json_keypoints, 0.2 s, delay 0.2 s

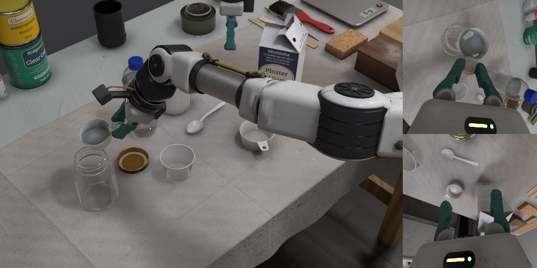R 501 -234 1129, 0 0 -100, 0 -100 0, 72. L 700 18 1084, 57 -8 -82, 19 -96 22, 18. Camera 478 739 1770, 7 -72 -70, -100 -8 -1
{"right": {"points": [501.4, -234.3, 1249.3, 501.2, -188.3, 1129.3, 501.2, -280.3, 1129.3]}, "left": {"points": [631.5, 27.5, 1181.8, 703.4, -0.6, 1088.0, 696.3, 36.1, 1079.3]}}

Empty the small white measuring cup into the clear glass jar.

{"right": {"points": [501.2, -234.5, 1249.3, 501.1, -188.5, 1129.3, 501.2, -280.5, 1129.3]}, "left": {"points": [642.7, 49.9, 1188.6, 708.3, 12.7, 1094.7, 702.5, 29.8, 1086.0]}}
